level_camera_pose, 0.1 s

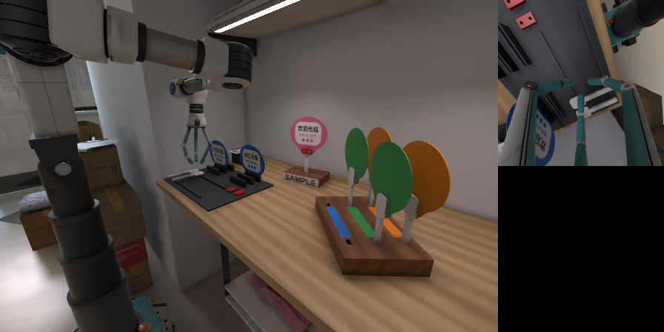R -238 279 955, -9 99 -6, -97 -7 25, 33, tips 0 -23 199, 20 12 200, -20 12 199. Base. Camera 1209, -1 31 95, 100 4 0
R441570489491599494403493525033t500500500i500500500m500500500 B500500500

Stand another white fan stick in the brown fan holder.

R430576499493600495400493494033t500501500i499499500
